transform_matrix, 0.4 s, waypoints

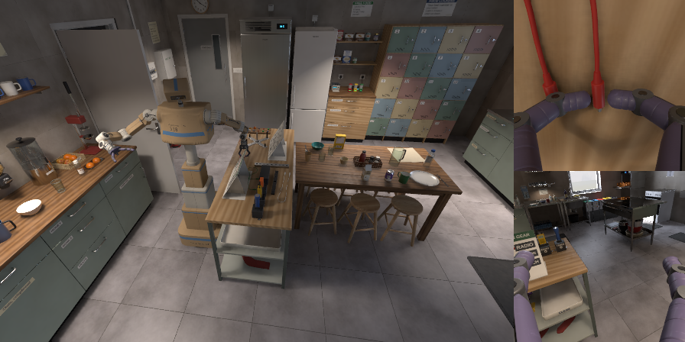R 439 -314 440, 44 90 -7, 89 -45 -13, 126, tips 0 -74 146, 0 74 147. L -301 437 5, 12 2 -99, -17 98 0, 15, tips 0 16 130, 0 -16 130. Base. Camera 1794 831 1324, -81 -10 -58, -11 99 -2
right matrix: 0.145 0.886 0.440 0.439 0.005 -0.446 0.895 -0.314 0.989 -0.127 -0.069 0.440; gripper: 0.126; thumb: 0.000 -0.074 0.146; index: 0.000 0.074 0.147
left matrix: -0.977 -0.173 0.121 -0.301 -0.171 0.985 0.022 0.437 -0.123 0.000 -0.992 0.005; gripper: 0.015; thumb: 0.000 0.016 0.130; index: 0.000 -0.016 0.130
base: 0.000 0.000 0.000

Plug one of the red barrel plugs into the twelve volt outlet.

right matrix: 0.145 0.886 0.441 0.440 0.006 -0.446 0.895 -0.314 0.989 -0.127 -0.070 0.439
left matrix: -0.978 -0.173 0.118 -0.301 -0.172 0.985 0.024 0.437 -0.120 0.003 -0.993 -0.004
